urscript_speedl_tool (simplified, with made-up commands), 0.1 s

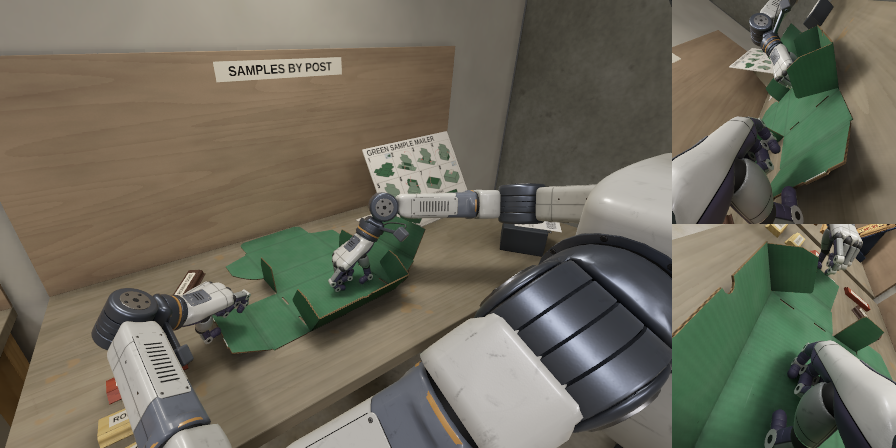R 18 511 692, 2 100 2, -89 3 -45, 25, tips 16 19 106, 17 74 105, 6 44 73, -10 41 65, -21 40 59. L -241 470 534, 6 90 44, -66 36 -66, 27, tips 16 -18 106, 16 -77 107, 6 -44 74, -10 -41 66, -21 -39 59. Base. Camera 508, -2 43 90, 100 5 0

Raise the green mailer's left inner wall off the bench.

right: speedl(in_tool([0.000, 0.000, 0.000, 0.00, 0.00, 0.00]), a=5)
right: rq_move(182)
right: set_thumb([0.000, 0.000, 0.000])
right: set_index([0.000, 0.000, 0.000])
right: set_middle([0.000, 0.000, 0.000])
right: set_ring([0.000, 0.000, 0.000])
right: set_little([0.000, 0.000, 0.000])
left: speedl(in_tool([-0.005, -0.066, -0.046, 0.00, 0.00, 0.00]), a=5)
left: rq_move(189)
left: set_thumb([0.000, 0.000, 0.000])
left: set_index([0.000, 0.000, 0.000])
left: set_middle([0.000, 0.000, 0.000])
left: set_ring([0.000, 0.000, 0.000])
left: set_little([0.000, 0.000, 0.000])
set_base([0.000, 0.000, 0.00])
